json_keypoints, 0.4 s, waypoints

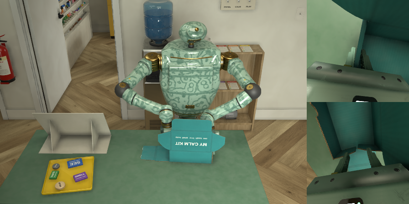R 440 -127 868, 1 14 -99, 100 -3 1, 51. L 460 111 812, 43 10 -90, -7 -99 -14, 17. Base. Camera 1961 -136 2002, -87 -5 -49, -4 100 -3
{"right": {"points": [439.1, -143.1, 987.3, 405.1, -126.0, 868.2, 475.7, -127.9, 868.7]}, "left": {"points": [409.2, 99.3, 920.2, 459.1, 93.2, 809.7, 461.7, 129.5, 815.0]}, "base": [0.0, 0.0, 0.000]}

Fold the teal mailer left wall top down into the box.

{"right": {"points": [440.1, -143.2, 981.7, 404.8, -126.3, 863.0, 475.0, -128.1, 862.6]}, "left": {"points": [410.7, 97.0, 898.6, 459.6, 90.2, 786.6, 462.7, 137.0, 795.3]}, "base": [0.0, -0.1, -0.001]}
